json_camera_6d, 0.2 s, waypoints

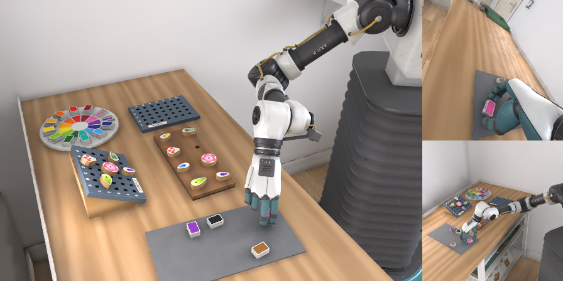R 132 167 934, -1 81 58, -15 58 -80, 43, tips 15 18 125, 24 75 125, 6 75 125, -10 40 66, -21 39 60. Base. Camera 703, 1 -81 -58
{"arm": {"position": [0.132, 0.167, 0.934], "rotation": [0.989, 0.093, -0.116, -0.149, 0.576, -0.804], "gripper": 0.043, "thumb": [0.015, 0.018, 0.125], "index": [0.024, 0.075, 0.125], "middle": [0.006, 0.075, 0.125], "ring": [-0.010, 0.040, 0.066], "little": [-0.021, 0.039, 0.060]}, "base": [0.000, 0.000, 0.000]}

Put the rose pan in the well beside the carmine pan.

{"arm": {"position": [0.132, 0.166, 0.934], "rotation": [0.989, 0.093, -0.116, -0.149, 0.576, -0.804], "gripper": 0.031, "thumb": [0.015, 0.025, 0.125], "index": [0.024, 0.070, 0.125], "middle": [0.006, 0.070, 0.125], "ring": [-0.010, 0.040, 0.066], "little": [-0.021, 0.039, 0.060]}, "base": [0.000, 0.000, 0.000]}
